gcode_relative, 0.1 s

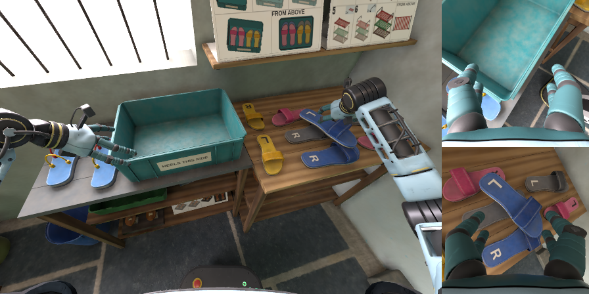R 625 -439 189, 55 -36 -76, -22 -93 28, 96, tips 18 -56 131, 19 56 131, -19 56 131, -19 -56 131. L 456 312 214, 48 -39 -79, -68 -73 -4, 112, tips 19 66 131, 19 -66 131, -19 -66 131, -19 66 131. Base. Head 0 50. Camera 130 0 597, 64 0 -77, 0 -100 0

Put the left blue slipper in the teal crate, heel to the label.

T1 G91 G1 X1.4 Y-6.4 Z-4.7 A2.9 B-0.5 C-6.7 S96.2
